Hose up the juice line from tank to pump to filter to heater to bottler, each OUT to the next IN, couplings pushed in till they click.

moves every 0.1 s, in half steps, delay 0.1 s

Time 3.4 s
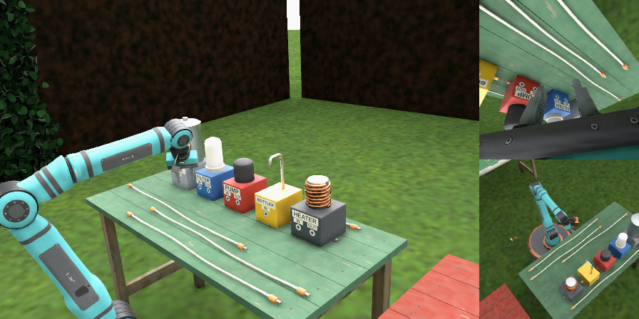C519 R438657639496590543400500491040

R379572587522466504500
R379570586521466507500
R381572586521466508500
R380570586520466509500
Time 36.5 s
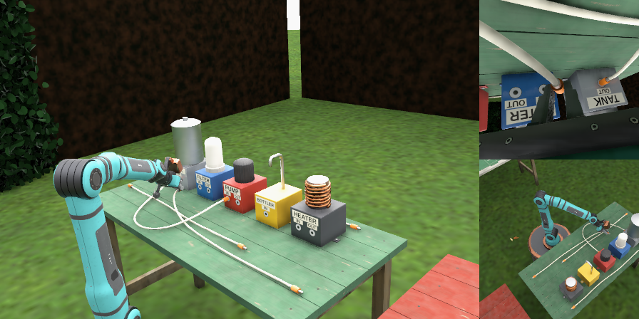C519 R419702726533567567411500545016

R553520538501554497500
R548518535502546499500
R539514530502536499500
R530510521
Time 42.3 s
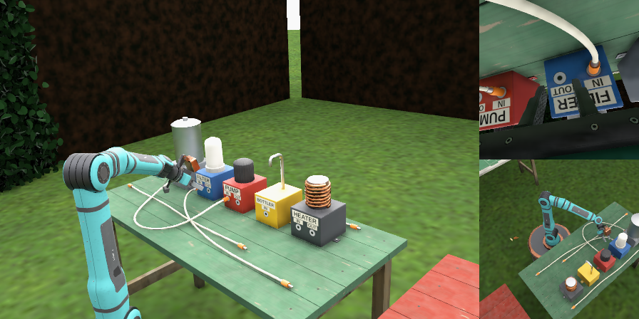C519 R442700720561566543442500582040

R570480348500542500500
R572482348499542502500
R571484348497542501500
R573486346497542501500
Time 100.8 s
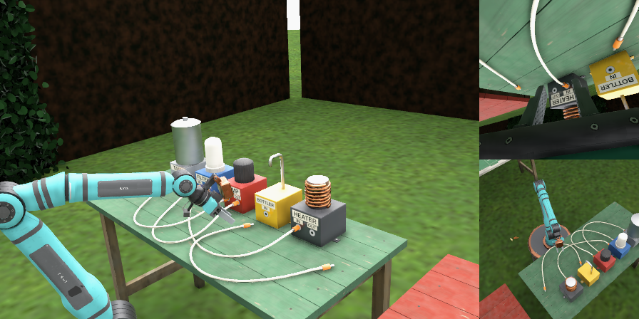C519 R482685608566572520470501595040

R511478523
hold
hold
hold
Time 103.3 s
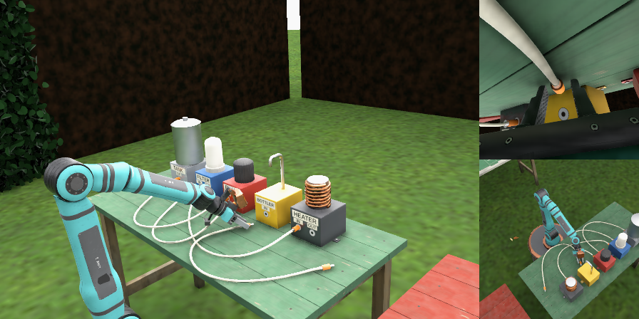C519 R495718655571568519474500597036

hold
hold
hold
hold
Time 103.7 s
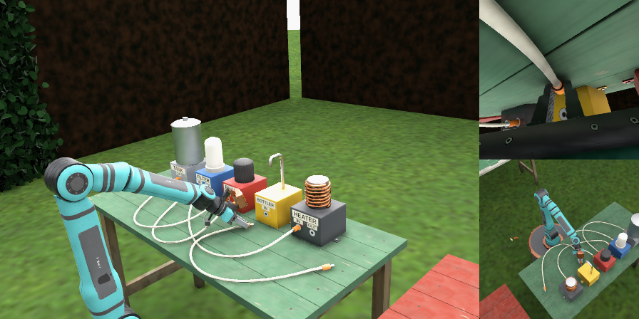C519 R495718655571568518475500597016

hold
R499490498
R499480496500498500500
R498464493500492500500
R497452489500484500500
R498442483500474500500
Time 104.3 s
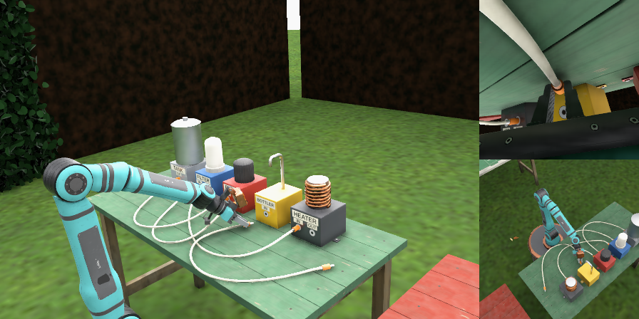C519 R495716654571568519474501597016

R500438479500466500500
R506446475502464501500
R513456471503466499500
R521468468501466498500
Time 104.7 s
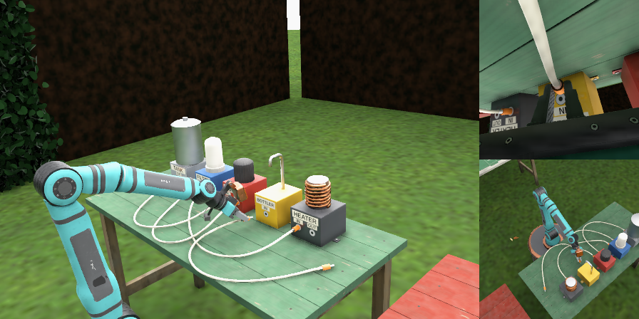C519 R495708652567569529460500592016

R530482475501468498500
R537496481501468498500
R544506493501468498500
R544512505501470498500
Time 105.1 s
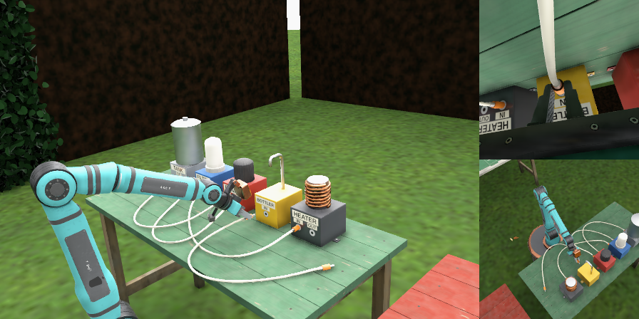C519 R498705648561568540445500584016

R541512512501474498500
R532508517
R524504515
R512502511
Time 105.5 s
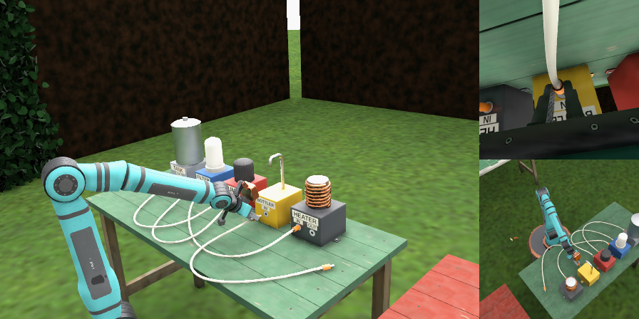C519 R505707649555568548434500575016

hold
hold
hold
R509500508
R518500516
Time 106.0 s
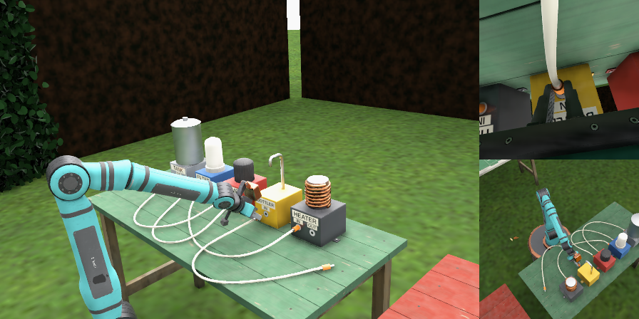C519 R507708650555568549433500574016

R524500521
R524500524
R522498523
R522498523
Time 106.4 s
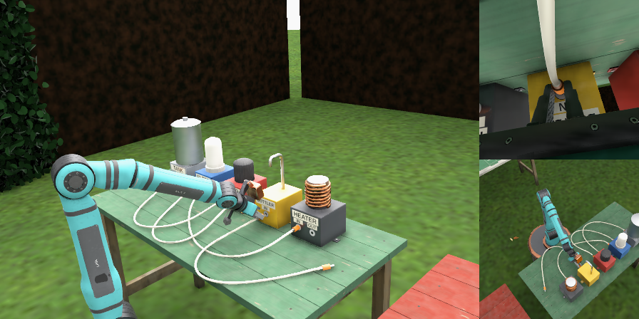C519 R510708653554568549433500574016

R523498523500498500500
R527498527
R524498524
R527500527
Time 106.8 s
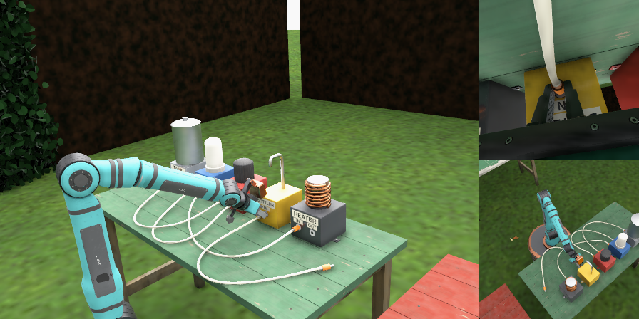C519 R512708655554569549433500574016

R525500526
R522500523
R510498512
R503498506
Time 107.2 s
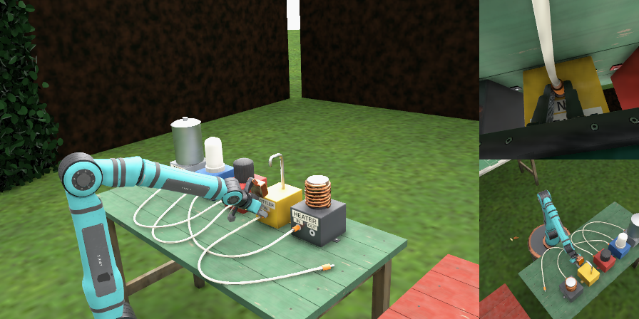C519 R513708656553570548433500574016

R497498500
R494498497
R493498496
hold
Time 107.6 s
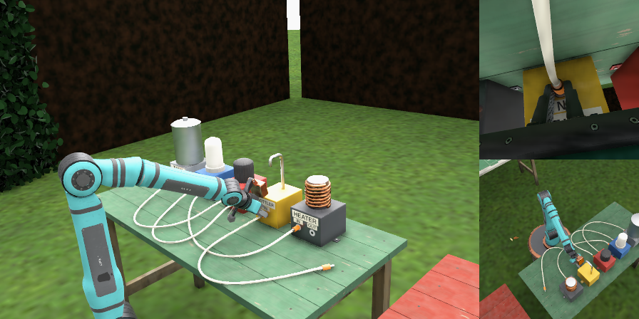C519 R513708656554569549433500574016

R494498497501500499500
hold
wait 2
R499496499
hold
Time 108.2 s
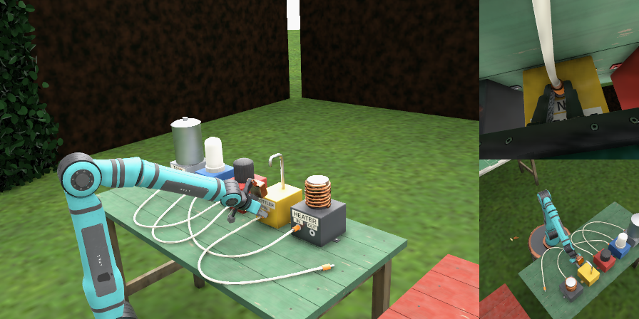C519 R513708656554568549433500574016

hold
hold
R499498499
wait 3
R499498499500500500524
hold
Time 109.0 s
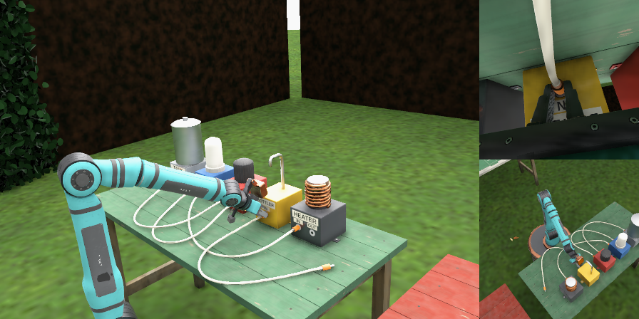C519 R513708656554568549433500574020

hold
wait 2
R494488492
R488474478
R489458452500502500500
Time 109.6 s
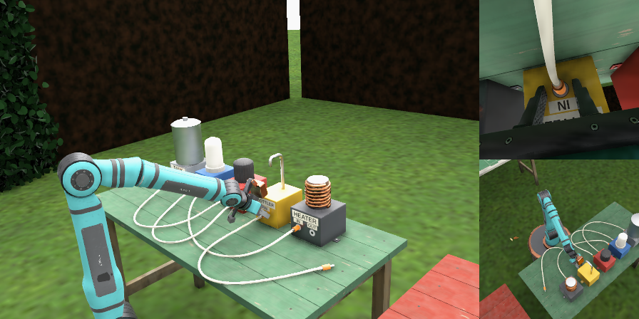C519 R513708655554568549433500574040

R496448424500504500500
R512446397500508500500
R529452378500510500500
R541458366500512500500
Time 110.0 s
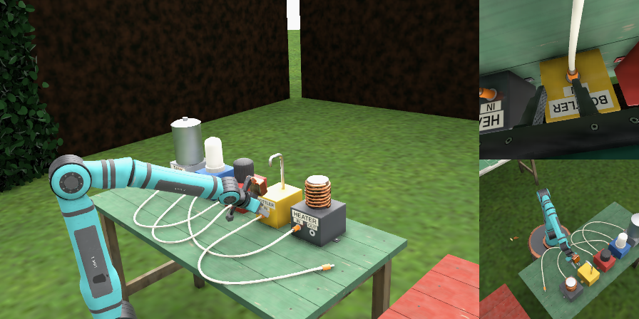C519 R513701645555568548434500575040

R552468360500514500500
R556474357498514499500
R561478357498514499500
R563482357498514499500
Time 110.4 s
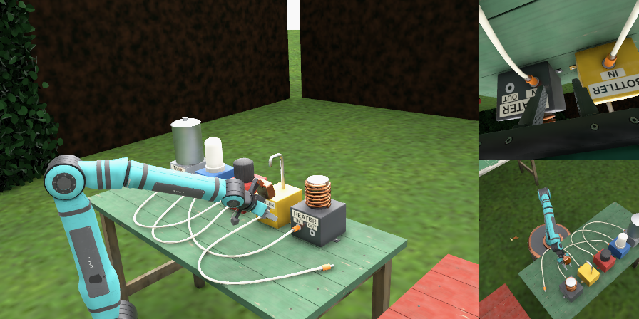C519 R521696624558568545439499580040

R562486357498514499500
R563492355498516499500
R562496355501516498500
R562500354501516498500
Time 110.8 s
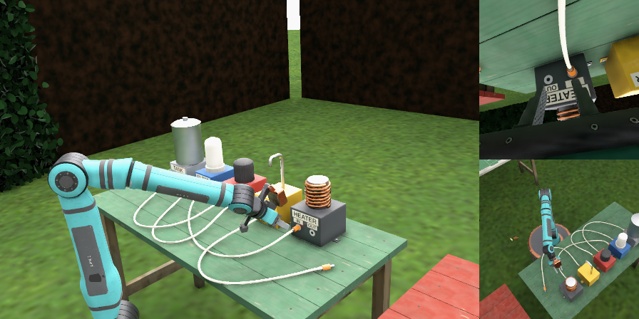C519 R530694603561568540445500584040

R561504354500514500500
R558510355498514499500
R558516355498514499500
R551520366498514499500
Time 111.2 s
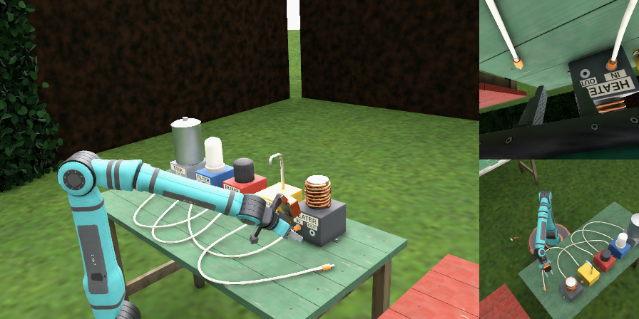C519 R539695581564568536451499587040

R544522383498512499500
R531516415
R517510448
hold
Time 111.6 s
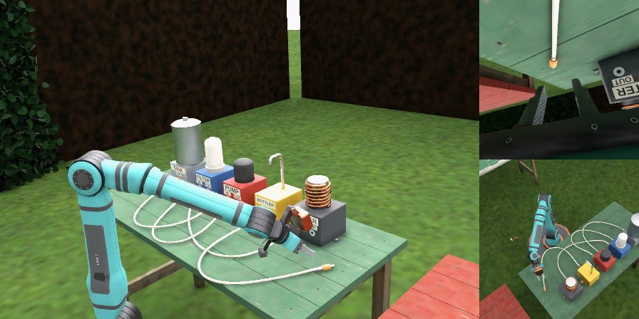C519 R546698564566567532456500590040

R500500491500502500500
R499498497
hold
R498498499500500500496
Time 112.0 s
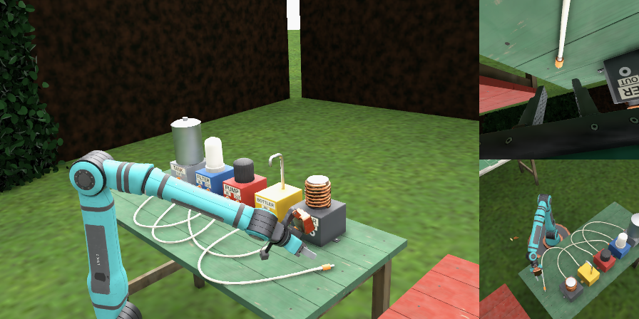C519 R547699562567568532457500590040

R510510507500504500500
R530528521500512500500
R551552533500522500500
R568572540501530498500
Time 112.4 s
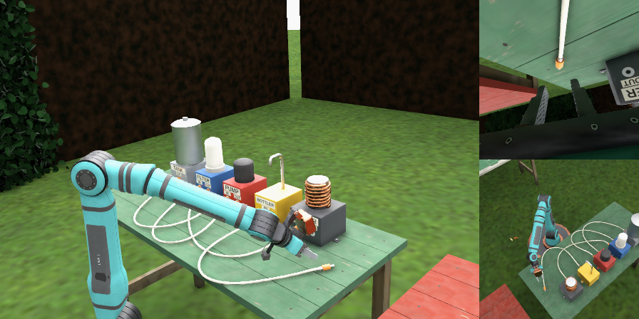C519 R549701564567568530460500591036

R565578536501534498500
R555578529499530497500
R539564521499522497500
R523548513
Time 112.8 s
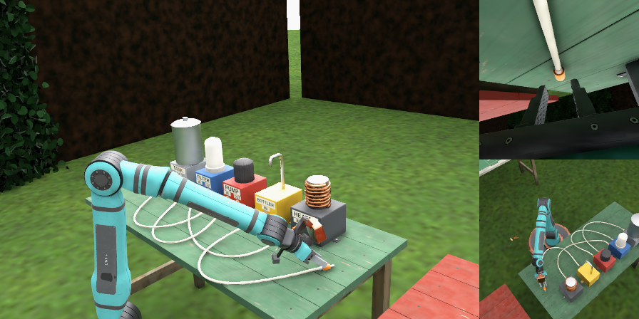C519 R559713569571568519475500597036

R513530505500506500500
hold
hold
R498498502500500500464
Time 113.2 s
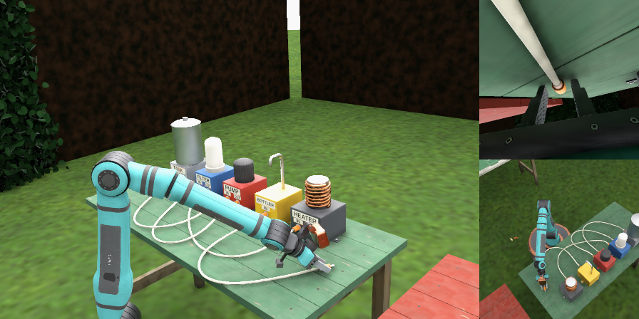C519 R562718570572568516479500598036

hold
hold
hold
hold
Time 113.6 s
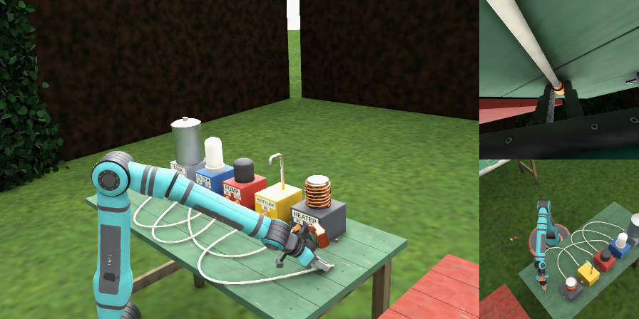C519 R562718570572568516479500598016

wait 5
R493482503
R489466506
R481442514500492500500
R472428525500482500500
R459426546500470500500
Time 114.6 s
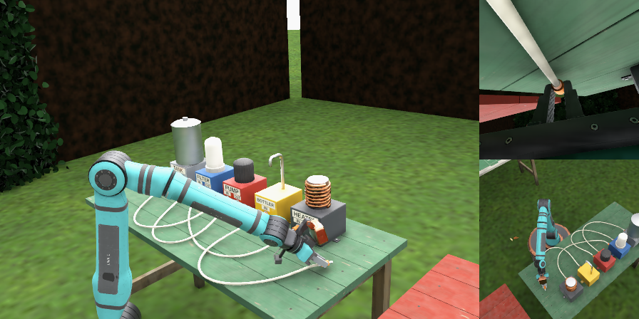C519 R560714572572568517477500597016

R446436567500462500500
R438454586502456499500
R434474598503452499500
R440492605503450499500
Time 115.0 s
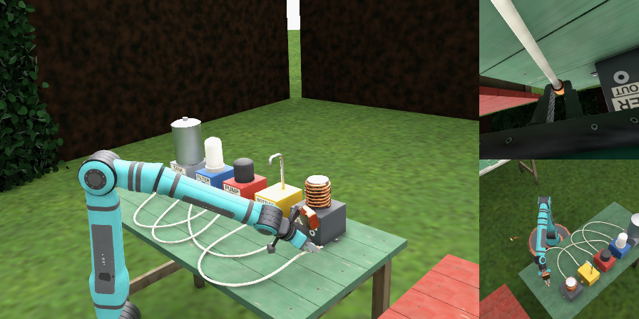C519 R553705581568568530459501591016

R449506611500450500500
R466512605500456500500
R486516591500466500500
R502514571502478501500
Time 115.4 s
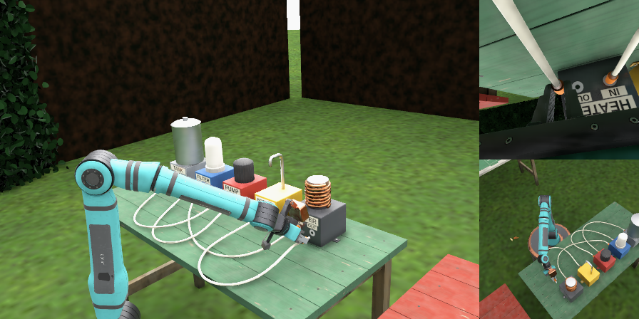C519 R546705597559567545439501579016

R512512551
R511506530
hold
hold
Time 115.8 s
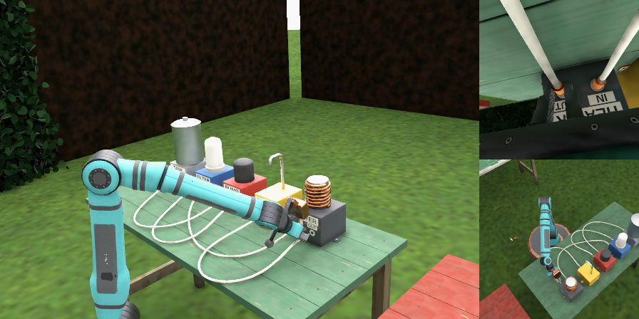C519 R547707605555568549433500574016

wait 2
R509500508
R518500516
R525500523
R525500523
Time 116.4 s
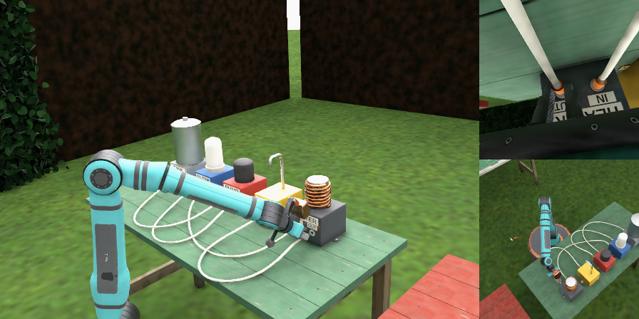C519 R549708606555568549433500574016

R522496523
R522496523
R522498523
R527498524
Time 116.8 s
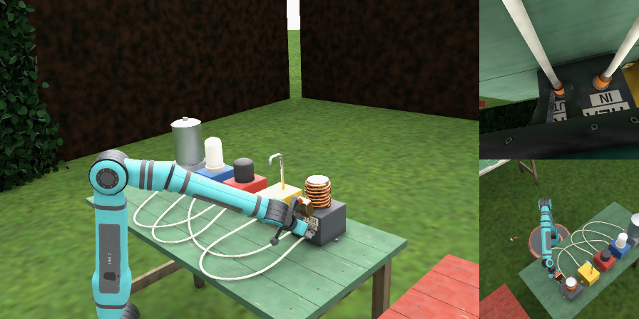C519 R552708609555568549433500574016

R525498523
R527498524
R524498521
R519498517
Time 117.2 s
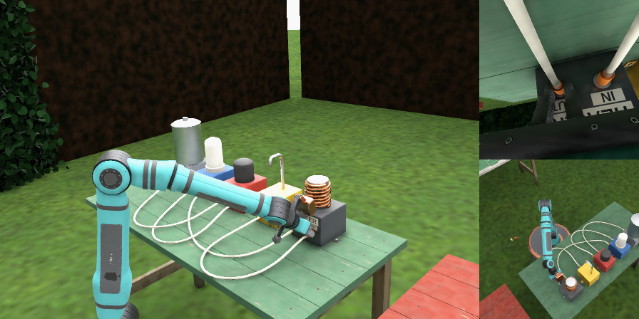C519 R554708611553569549433499574016

R512498511
R504498504
R500498500
R494498497
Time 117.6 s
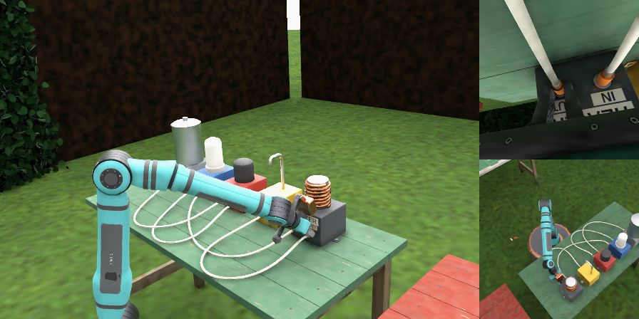C519 R554708611553569549433500574016

R494498497
hold
hold
R496498499501500499500
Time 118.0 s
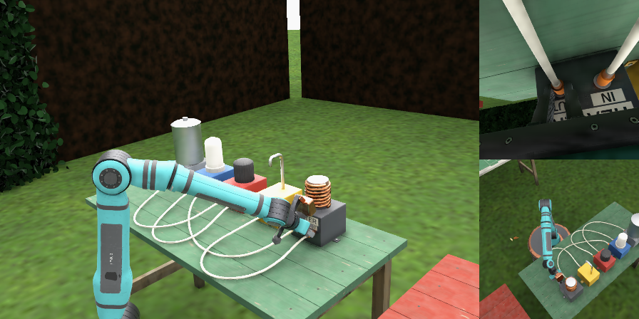C519 R554708611555568549433500574016

hold
hold
hold
R497496500
hold
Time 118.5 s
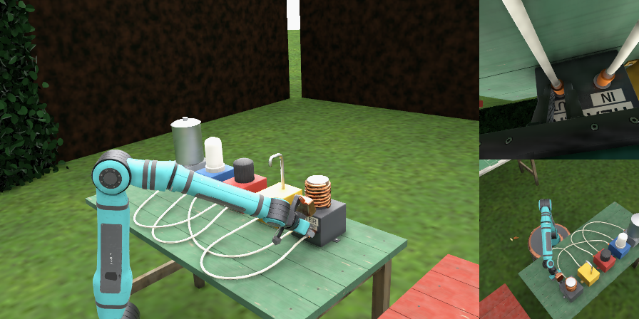C519 R554708611555567550433500574016

hold
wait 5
R497496500500500500540
R497496500500500500540
R497498500500500500539
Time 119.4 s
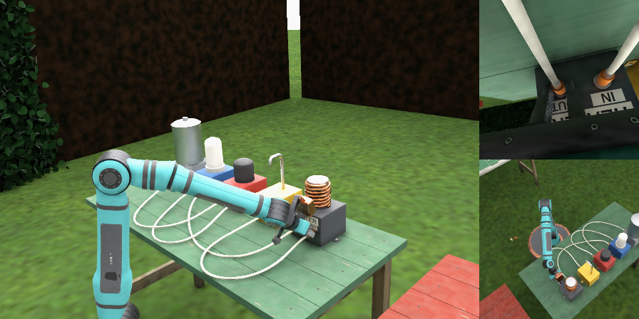C519 R554708611555567550433500574031

hold
R499498499
hold
hold
R491486495
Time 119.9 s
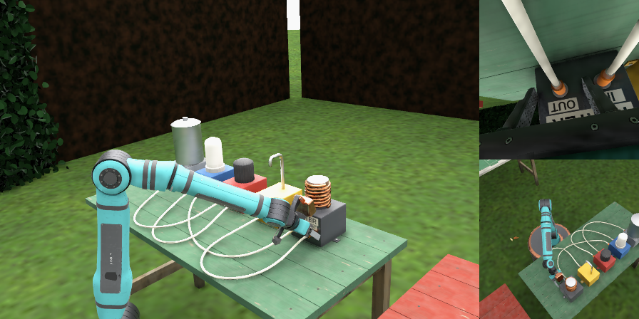C519 R554708611555568550433500574070

R480472487
R461450481500498500500
R442432475500494500500
R422418476500490500500
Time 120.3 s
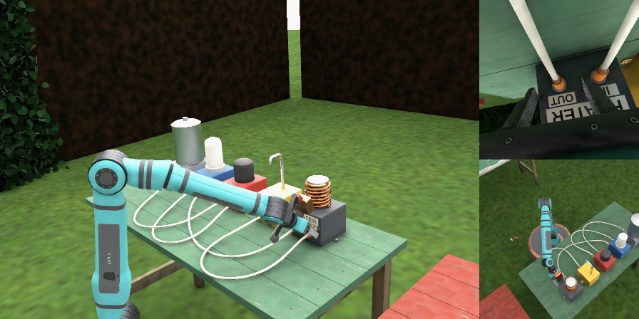C519 R551704609555567550433500574070

R407408474500488500500
R395404478500486500500
R389404479500484500500
R386406481500482500500
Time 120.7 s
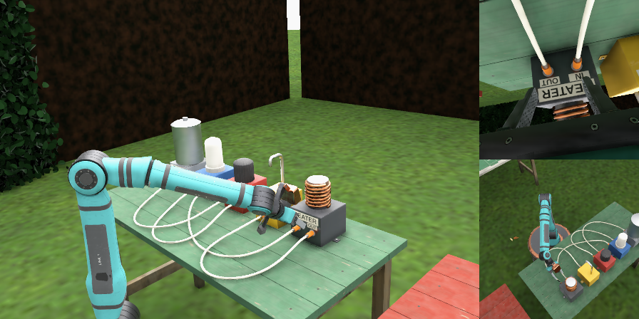C519 R538691605552567553428500570070

R382408483500482500500
R380410485500482500500
R379408486500482500500
R381408485500482500500
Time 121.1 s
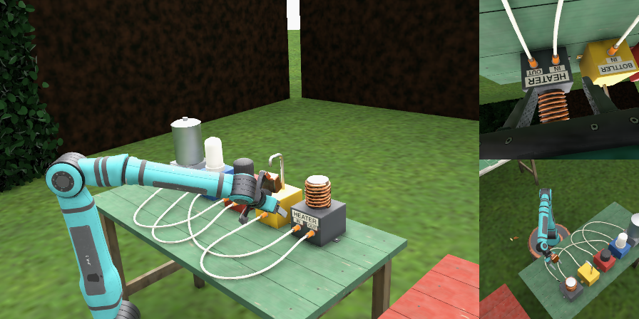C519 R521678603547567557422500563070

R381408485500482500500
R381408482500482500500
R381408482500482500500
R381408482500482500500
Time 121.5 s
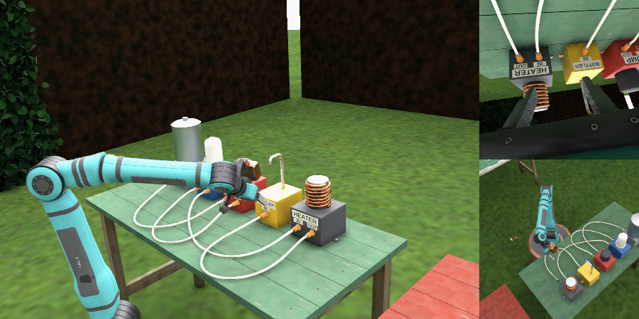C519 R503664600542567562417500556070

R383406481500482500500
R392412482500482500500
R406422483501486502500
R431444488501490502500
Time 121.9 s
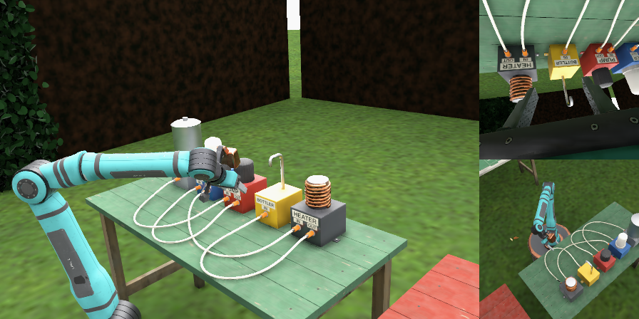C519 R486651598536567565412501548070

R460464492
R480482497500496500500
hold
hold
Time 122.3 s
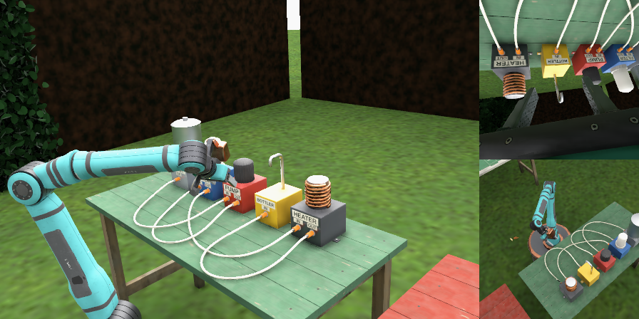C519 R480645597534567566411500545070

hold
hold
hold
R500500496
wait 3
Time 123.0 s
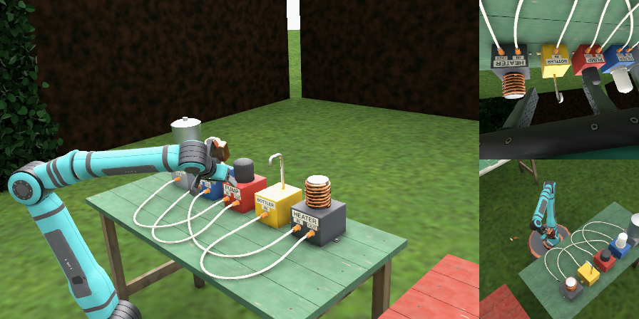C519 R480645597533567566410500545070

hold
hold
hold
hold
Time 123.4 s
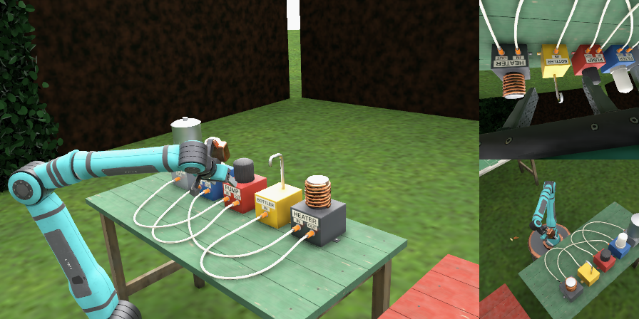C519 R480645597533567566410500545070

hold
hold
hold
hold
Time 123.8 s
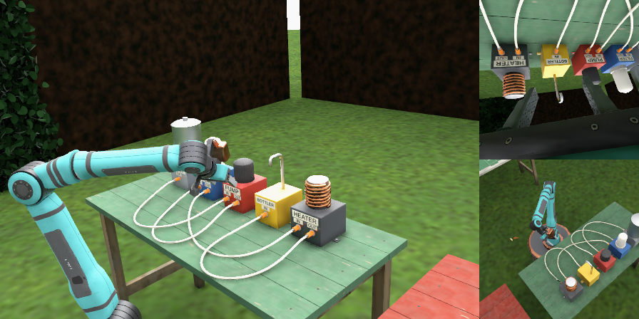C519 R480645597533567566410500545070

done
